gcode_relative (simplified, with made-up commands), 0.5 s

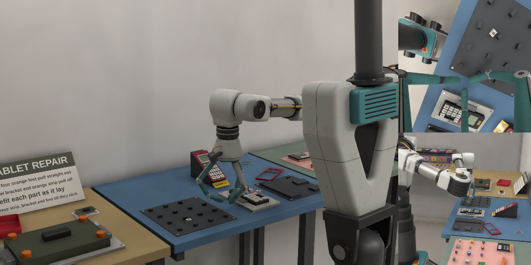R 417 12 10, 0 0 -100, 99 -15 0, 19, tips 0 -16 167, 14 8 167, -14 8 167. Base. Camera -651 942 608, 76 -59 -26, -62 -79 -1

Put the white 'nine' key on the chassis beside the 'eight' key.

G91 G1 X12.0 Y87.7 Z-13.3 A-0.1 B0.1 C-0.7 S19.7
